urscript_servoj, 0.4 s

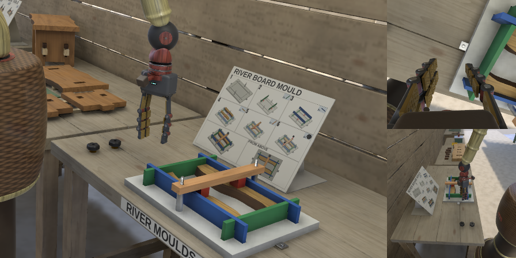R joints 31 17 49 94 -1 20 -50, 434 -239 962, -1 0 -100, 34 -94 0, 54. Torso joints 419. Base. Camera -473 -1311 1464, 67 67 -32, 73 -67 10
servoj([0.5334, 0.2956, 0.8627, 1.6342, -0.0138, 0.3528, -0.8658])
rq_move(150)
set_torso([0.419])
set_base([0.000, 0.000, 0.0000])

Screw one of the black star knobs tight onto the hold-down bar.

servoj([0.3338, 0.2687, 0.9052, 1.6942, 0.0149, 0.2756, -0.8485])
